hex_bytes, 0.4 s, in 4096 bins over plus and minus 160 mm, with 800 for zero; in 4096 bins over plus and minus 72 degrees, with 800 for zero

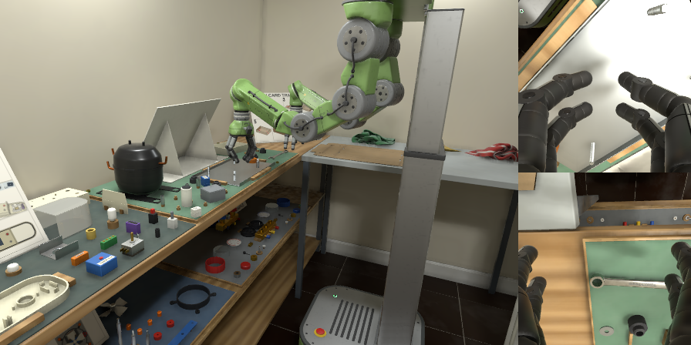R 179 366 1677, 0 100 0, -42 0 -91, 126, tips 18 -74 147, 18 74 147, -18 74 147, -18 -74 147. L -62 352 1328, -1 100 -2, -93 -1 -37, 25, tips 18 20 147, 18 -20 147, -18 -20 147, -18 20 146. Base. Camera 1248, 1 29 96, 100 -2 0

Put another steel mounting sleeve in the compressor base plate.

8008008008008008000008008008008008008008008008008008008009C0BC38048117FC363CDF800800800800800800800800800800800800800800800
